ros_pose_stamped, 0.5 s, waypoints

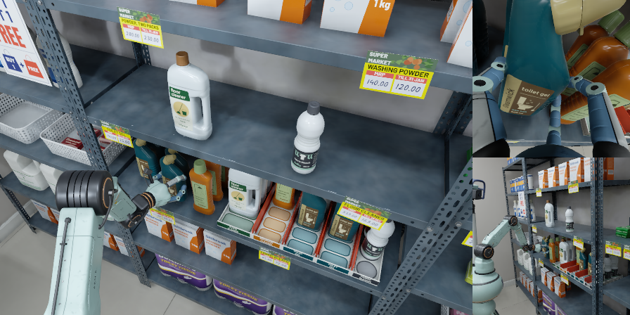R 662 181 123, 95 -15 -26, -16 -99 0, 74, tips 0 -78 145, 18 20 148, -19 22 148. Base. Camera -39 -378 1071, 66 30 -69, 41 -91 0
pose: {position: {x: 0.6621, y: 0.1810, z: 0.1231}, orientation: {x: 0.793, y: -0.062, z: 0.605, w: 0.048}}
gripper: {position: 0.0736}
thumb: {thumb_x: 0.0000, thumb_y: -0.0782, thumb_z: 0.1454}
index: {index_x: 0.0181, index_y: 0.0204, index_z: 0.1476}
middle: {middle_x: -0.0188, middle_y: 0.0221, middle_z: 0.1476}
base: {forward: 0.0000, left: 0.0000, turn_left: 0.000}

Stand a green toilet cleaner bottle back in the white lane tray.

pose: {position: {x: 0.6569, y: 0.1782, z: 0.1313}, orientation: {x: 0.792, y: -0.063, z: 0.605, w: 0.046}}
gripper: {position: 0.0589}
thumb: {thumb_x: 0.0000, thumb_y: -0.0480, thumb_z: 0.1505}
index: {index_x: 0.0124, index_y: -0.0015, index_z: 0.1415}
middle: {middle_x: -0.0117, middle_y: 0.0001, middle_z: 0.1415}
